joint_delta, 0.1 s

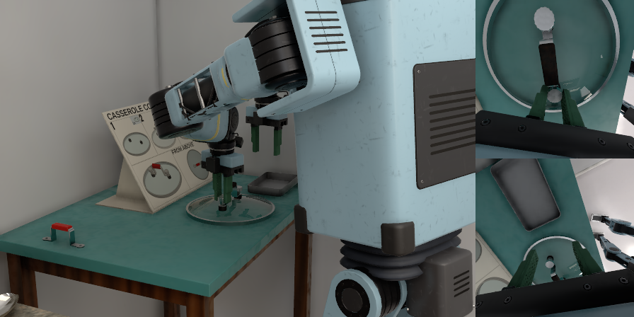R joints 67 24 -59 78 59 -100 -61, 521 -170 148, 1 -1 -100, -96 -27 0, 60. L joints 73 7 -88 66 69 -79 -21, 483 14 54, 1 -1 -100, -99 -15 0, 23. Torso joints 520. Base. Camera -700 906 528, 76 -60 -24, -62 -78 0

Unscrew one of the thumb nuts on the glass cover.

L488501522501483489774495 B500500500
